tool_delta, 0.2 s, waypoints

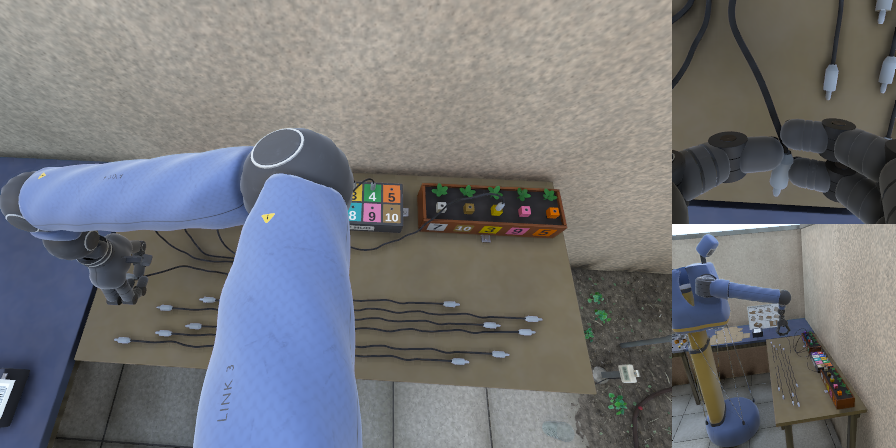R -472 830 230, -7 100 1, -5 0 -100, 0, tips 0 -12 158, 15 7 158, -15 14 160. Base. Camera 927, -1 91 41, 100 1 0

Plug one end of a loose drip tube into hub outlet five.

R539499470498489524500t500513492i500493496m500485493 B500500500
